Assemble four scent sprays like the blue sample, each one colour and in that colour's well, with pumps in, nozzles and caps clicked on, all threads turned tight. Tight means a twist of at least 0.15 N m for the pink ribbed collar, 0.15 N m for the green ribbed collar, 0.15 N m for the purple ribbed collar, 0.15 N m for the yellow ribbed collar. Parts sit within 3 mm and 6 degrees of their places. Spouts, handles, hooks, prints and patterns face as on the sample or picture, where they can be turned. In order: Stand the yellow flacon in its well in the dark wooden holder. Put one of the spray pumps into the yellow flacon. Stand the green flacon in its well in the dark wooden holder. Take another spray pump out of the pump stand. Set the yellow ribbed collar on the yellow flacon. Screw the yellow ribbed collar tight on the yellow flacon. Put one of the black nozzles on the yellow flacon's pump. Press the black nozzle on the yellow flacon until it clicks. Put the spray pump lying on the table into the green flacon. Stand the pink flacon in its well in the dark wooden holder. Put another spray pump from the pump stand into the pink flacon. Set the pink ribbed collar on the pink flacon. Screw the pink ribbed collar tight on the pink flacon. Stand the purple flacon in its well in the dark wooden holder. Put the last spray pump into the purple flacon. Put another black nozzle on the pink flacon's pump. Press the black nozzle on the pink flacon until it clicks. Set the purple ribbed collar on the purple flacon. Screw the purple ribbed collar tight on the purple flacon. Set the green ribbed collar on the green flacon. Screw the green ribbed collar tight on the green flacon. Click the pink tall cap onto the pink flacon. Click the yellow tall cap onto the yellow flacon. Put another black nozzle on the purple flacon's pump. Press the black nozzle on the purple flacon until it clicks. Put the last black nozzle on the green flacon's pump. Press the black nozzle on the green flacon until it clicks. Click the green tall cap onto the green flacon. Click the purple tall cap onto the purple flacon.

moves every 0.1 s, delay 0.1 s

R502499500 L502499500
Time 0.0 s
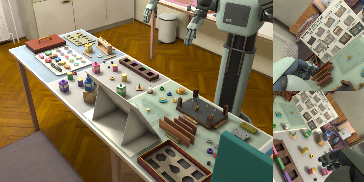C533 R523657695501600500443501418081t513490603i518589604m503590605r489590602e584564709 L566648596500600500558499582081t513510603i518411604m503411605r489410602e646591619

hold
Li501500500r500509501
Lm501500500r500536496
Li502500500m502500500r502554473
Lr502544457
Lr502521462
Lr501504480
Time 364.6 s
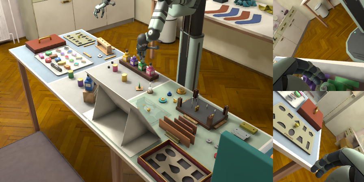C533 R424704836491600498406491466024t512521605i520557606m505558606r492534555e490601856 L508709660500600500522500402035t513485604i520437605m505437605r492465552e540615666

L501499500500452500500
L501499500500451501500
L501499499500451501500
L501499500500452500500
L501499500500452500500
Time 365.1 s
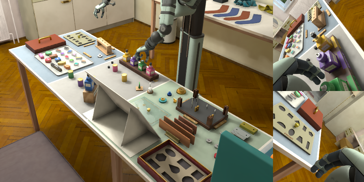C533 R424704837491600498406491466024t512521605i520557606m505558606r492534555e490601856 L508709660500600501592500460035t513485604i520437605m505437605r492466555e547602666

L500499500499452500500
L500499500499454500500
L500499500499457501500
L500499499500459501500
L501499499500461501500
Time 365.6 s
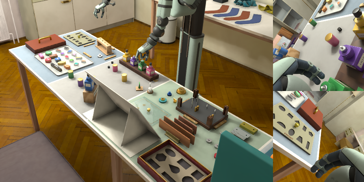C533 R424704837491600498406491466024t512521605i520557606m505558606r492534555e490601856 L508709660500600500590499544035t513485604i520437605m505437605r492466555e544594675

L501499500500462500500
L500500500500461500500
L500500499500458500500
L501499499500455500500
L502499498500453500500
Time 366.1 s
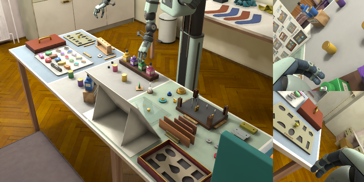C533 R423704837491600498406491466024t512521605i520557606m505558606r492534555e490601856 L508710660501600501535499594035t513485604i520437605m505437605r492466555e530594695

L502500498499451501500
L501500499499450501500
L501500500500453500500
L502500500501460500500
L502500500501471500500
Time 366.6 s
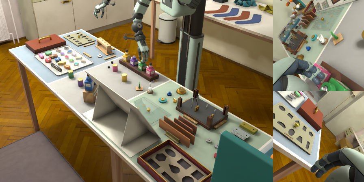C533 R423704837491600498406491466024t512521605i520557606m505558606r492534555e490600856 L508709660500600500449500586035t513485604i520437605m505437605r492466555e524601699

L502500499500486500500
L502500500
L502499500500500500500
hold
hold
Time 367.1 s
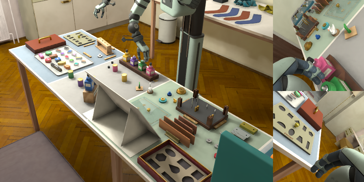C533 R424704837491600498406491466024t512521605i520557606m505558606r492534555e490600856 L508709660500600500433500574035t513485604i520437605m505437605r492466555e524603697

hold
L502504499t500498500i500501500m500502500
L502507499t500495500i500505500m500505500
Lm500505500
L501501499t500495500i500505500m500505500
Lt500496500i500505500m500505500
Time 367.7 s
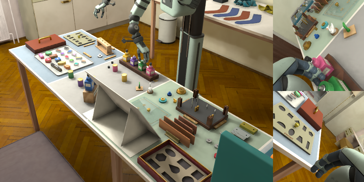C533 R424704837491600498406491466024t512521605i520557606m505558606r492534555e490600856 L508711660500600500433500574028t513481604i520440605m505441605r492466555e523605696

L502500500500502500500t500496500i500504500m500505500
L502499500500515500500t500496500i500505500m500505500
L501499499500529500500t499501500i500505500m500501500
L501500499500539500500t499499500i500501500m500501499
L501500500500546500500t500492498i499502499m500504498e503488510
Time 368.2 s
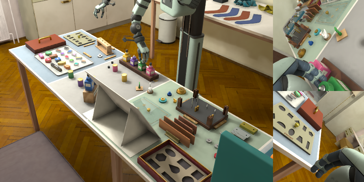C533 R423704837491600498406491466024t512521605i520557606m505558606r492534555e490600856 L508711660500600500452500587020t513479605i520446606m505446606r492466555e524603698

L502500500500549500500t501484496i499504498m500507497r500500498
L501500500500548500500t501481494i499507497m499508497
L501499500500546500500t501483495i499508498r500500497
L501500499500544501500m499509497
L501500499500541501500t500484495i499509498r500500498
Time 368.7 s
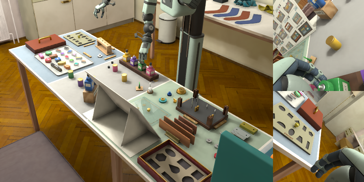C533 R424704837491600498406491466024t512521605i520557606m505558606r492534555e490600856 L508711660501600501537499593017t514476604i520446605m505447605r492466553e527596697

L502500499500539500500r500500498
L502500499500539500500
L502500499500540500500r500500498
L501500500500541500500
L501501500500544500500r500500498
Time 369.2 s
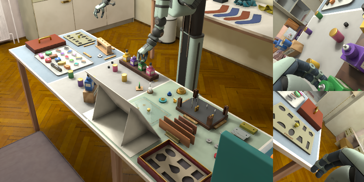C533 R424704837491600498406491466024t512521605i520557606m505558606r492534555e490601856 L508711660500600500591500542016t514476604i521446605m504448605r492466550e541595677

L501501500500547500500
L502500500500549499500
L502500500500550499500r500499499
L501501500500550500500
L501500499500549500500
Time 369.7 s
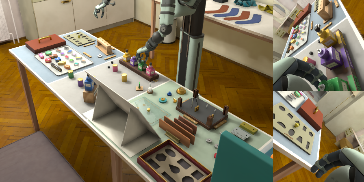C533 R424704837491600498406491466024t512521605i520557606m505558606r492534555e490601856 L508711660500600500590500456016t514476604i521446605m504448605r492466548e545603667

L502500500500548500500
L502500500500549499500t500484495i498509497r499499499
L502500500500549499500
L502500501500548500500
L502500500500544500500
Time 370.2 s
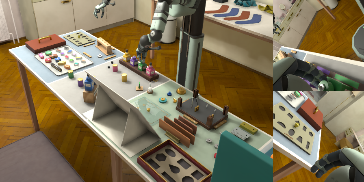C533 R424704837491600498406491466024t512521605i520557606m505558606r492534555e490601856 L508711660499600500517500402016t513476604i520447605m504448605r491464547e539617666

L502500500500538499500t500485496i498508498m500507497
L502500500499524499500t500493498i499503499m500503499e495509503
L502499500500509500500t501500500i501500500m501500500
Lt500501500i501499500m500499500
L502498500
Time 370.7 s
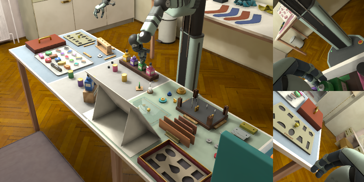C533 R423704837491600498406491466024t512521605i520557606m505558606r492534555e490601856 L508711660500600501462500408018t513477604i520446605m504447605r491464547e536624667

L501497500t500500499i500499500m500499500
L501495500t500501500i499498500m500498500
L501496500499489500500t500505500i499494500m500493500r500501501
L502498501500475500500t500507500i500493500m500491500r500501504
L502499501500463500500t500505500i500494500r500500505
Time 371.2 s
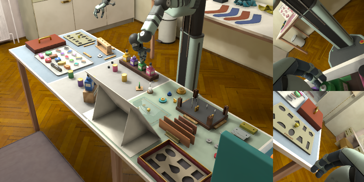C533 R423704837491600498406491466024t512521605i520557606m505558606r492534555e490601856 L508710659500600500468500405024t513480604i520443606m504444605r491464547e536622667

L502499500500456500500m501497500r500500506
L502499500500452501500r501501505
L501500500500451501500
L501500500500452500500
L501499500500452500500r500500501
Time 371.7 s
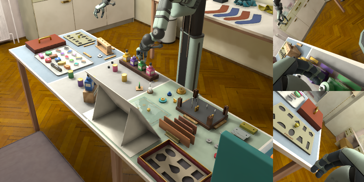C533 R424704836491600498406491466024t512521605i520557606m505558606r492534555e490601856 L508710660500600500548500412035t513485604i520437606m505437606r492466554e543610665

L501499499500452501500
L501500500500451501500
L501500500500451500500
L501499500499452500500
L500498500499454500500
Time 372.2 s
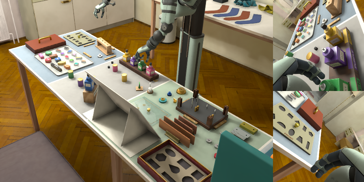C533 R424704836491600498406491466024t512521605i520557606m505558606r492534555e490601856 L508710660500600501599500487035t513485604i520437606m505437606r492466555e548598668

L500499500500457500500
L500499500500460501500
L500499499500461501500
L501499499500462500500
L501499499500460500500
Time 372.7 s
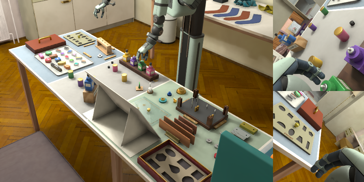C533 R424704837491600498406491466024t512521605i520557606m505558606r492534555e490601856 L508710660500600501578499563035t513485604i520437606m505437606r492466555e538593682

L501499499500458500500
L501500499500456500500
L501500499500453500500
L501500499499451500500
L501500499499450500500
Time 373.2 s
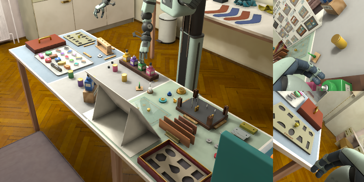C533 R424704837491600498406491466024t512521605i520557606m505558606r492534555e490601856 L508710660500600501509499600035t513485604i520437606m505437606r492466555e527596699

L502500499500453501500
L502500499500459501500
L502500500501471500500
L502500500501486499500
L502499500
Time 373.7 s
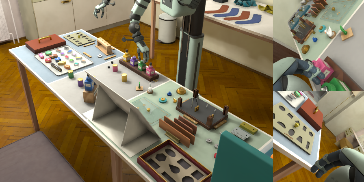C533 R423704837491600498406491466024t512521605i520557606m505558606r492534555e490601856 L508710660500600500435499576035t513485604i520437606m505437606r492466555e524604697

hold
hold
hold
L501503499500500501500t499499500i500502500m500502500
L500506500t499495500i500506500m500505500
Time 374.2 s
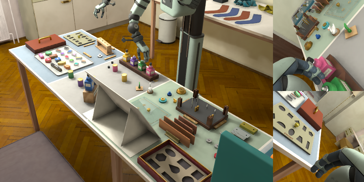C533 R424704837491600498406491466024t512521605i520557606m505558606r492534555e490601856 L508710660500600501433500574035t513485604i520437606m505437606r492466555e524604697

L500505500m500506500
Lt500495500i500506500m500506500
Lt500496500i500506500m500506500
L502499500499503500500t500496500i500506500m500506500
L501499500499515500500t500496500i500506500m500506500
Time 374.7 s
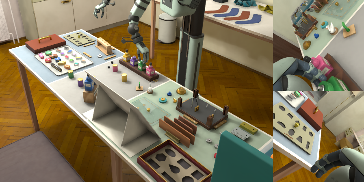C533 R423704837491600498406491466024t512521605i520557606m505558606r492534555e490601856 L508712660500600501433499574022t512479604i520445606m505445606r492466555e523606696

L501500500500529500500t500499499i500502499m500502499
L501500500500540500500t501493498i499504498m500503498r500500499
L501500500500546500500t501485496i499506498m500506497r500500497
L501500499500548500500t501482495i498508498m499508497
L501500499500548501500
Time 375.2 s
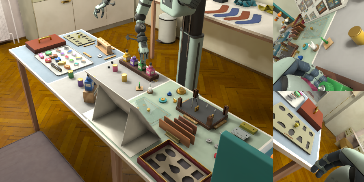C533 R424704837491600498406491466024t512521605i520557606m505558606r492534555e490601856 L508712660500600500484500599018t513478604i520448605m505447605r492466554e524600700

L501500499500546501500i498510497r500500498
L502500500500544500500t500484495m500508496r500500498
L502500500500542500500r500500498
L502500499500539500500
L501500499500538500500m500508497r500500498
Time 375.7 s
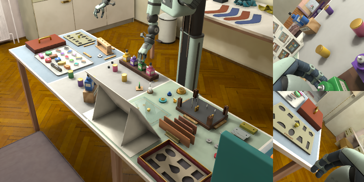C533 R423704837491600498406491466024t512521605i520557606m505558606r492534555e490601856 L508712660500600501564500577017t513477604i520448606m505448605r492466551e533595688

L501500499500540500500
L501500499500541500500
L501501499500544500500t499484495r500499498
L501501500500548499500
L502500500500549499500
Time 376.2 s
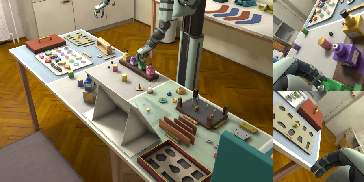C533 R424704837491600498406491466024t512521605i520557606m505558606r492534555e490601856 L508712660500600500599500511017t513477604i520448606m505448605r492466549e545598670

L502500500500550500500
L501501499500550500500i499509497r500499499
L501500499500549500500
L501500500500549499500
L501501500500549499500
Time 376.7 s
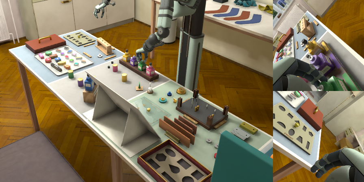C533 R424704837491600498406491466024t512521605i520557606m505558606r492534555e490601856 L508712660500600500567500426017t512477604i520448606m505447605r492464547e544608666

L501500500500549500500
L502500500500548500500
L502500500500544500500
L501500500499537500500t501485496m500507497
L501500500499524500500t500493499i499504499m500503499
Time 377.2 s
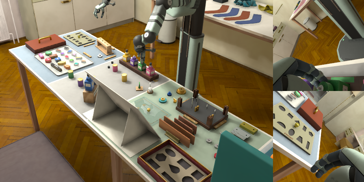C533 R424704837491600498406491466024t512521605i520557606m505558606r492534555e490601856 L508712660500600501483501401016t512477604i520448606m505447605r492464547e537623666

L501499501500510499500t500501500i500499500m500500501
L502498501m500499500
Li500499500
L502497500t500500499i500499500m500499499
L501495500500499501500t500501500i500498500m500498500
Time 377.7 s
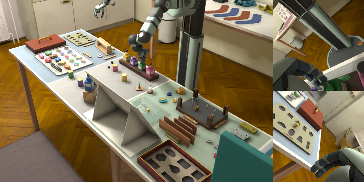C533 R424704836491600498406491466024t512521605i520557606m505558606r492534555e490601856 L508711660501600500461500408020t512479604i520446606m505446606r492464547e535626667

L501496501500489501500t500505500i500494500m500493500r500501501
L502498501500475500500t501508500i500491499m500491499r500501504
L502499500500463500500t501505500r500501505
L502500500500455500500t501502500i500496500m500497500r500500506e513476494
L502500500500452500500r500501505
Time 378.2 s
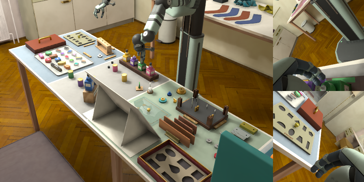C533 R424704837491600498406491466024t512521605i520557606m505558606r492534555e490601856 L508710660500600500494500400035t512485604i520438605m505437605r492465550e538620666

L502499500500452500500
L501499500500451501500m501500500r500501502
L501499500500451501500
L501499499500452500500
L501499500500452500500
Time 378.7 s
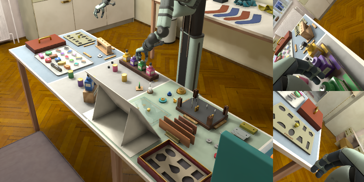C533 R424704837491600498406491466024t512521605i520557606m505558606r492534555e490601856 L508710660500600501577500436036t513485604i520437606m505437605r492466555e545605666

L501500500500452501500
L501500500499452500500
L501499500499454500500
L500498500500457501500
L500499500500459501500
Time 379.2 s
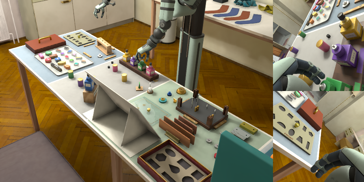C533 R424704836491600498406491466024t512521605i520557606m505558606r492534555e490601856 L508710660501600501598499522036t513485604i520437606m506437605r492466555e545595672

L500499499500461500500
L500499499500462500500
L500499499500460500500
L501499500500458500500
L501500499499456500500
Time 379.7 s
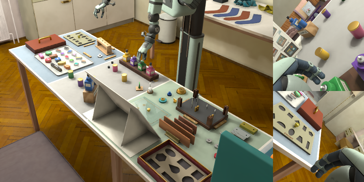C533 R423704837491600498406491466024t512521605i520557606m505558606r492534555e490601856 L508710660500600501557499582036t513485604i520437606m506437605r492466555e532594691

L501500498499453501500
L502500499500451501500
L502500499500450500500
L502500499500453500500
L502500500500459500500
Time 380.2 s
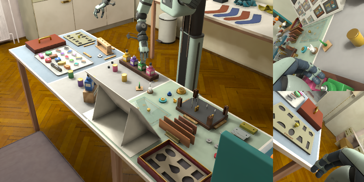C533 R424704837491600498406491466024t512521605i520557606m505558606r492534555e490601856 L508710660499600500471500596036t513485604i520437606m506437605r492466555e525600700

L502500500501471500500
L502499500501486500500
hold
hold
hold
